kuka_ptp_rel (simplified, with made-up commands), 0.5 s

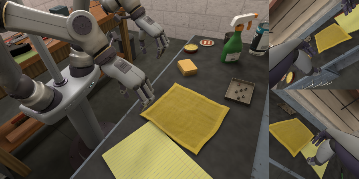R joints -22 24 99 -55 41 60, 587 -154 142, 0 0 -100, 100 -10 0, 56, tips 17 15 137, 26 88 138, 6 87 138, -15 88 134. L joints -26 18 108 -50 34 49, 536 114 143, 0 0 -100, -99 15 0, 55, tips 17 -15 137, 26 -87 138, 6 -86 138, -15 -86 134. Camera 779 -461 515, -39 62 -68, 89 43 -12

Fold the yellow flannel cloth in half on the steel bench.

R: PTP_REL {A1 -2.68, A2 7.14, A3 3.77, A4 -13.26, A5 0.02, A6 22.60}
R: GRIP(29.1)
R: SET_thumb({thumb_x -0.1, thumb_y 8.6, thumb_z -0.9})
R: SET_index({index_x -0.6, index_y -11.9, index_z -1.0})
R: SET_middle({middle_x 0.0, middle_y -8.5, middle_z -0.9})
R: SET_ring({ring_x 1.4, ring_y -8.9, ring_z 0.1})
L: PTP_REL {A1 4.04, A2 15.16, A3 -18.02, A4 12.42, A5 -3.76, A6 -21.44}
L: GRIP(26.9)
L: SET_thumb({thumb_x -0.1, thumb_y -12.7, thumb_z -1.9})
L: SET_index({index_x -1.7, index_y 14.5, index_z -2.0})
L: SET_middle({middle_x 0.0, middle_y 9.5, middle_z -0.9})
L: SET_ring({ring_x 0.4, ring_y 7.3, ring_z 0.1})
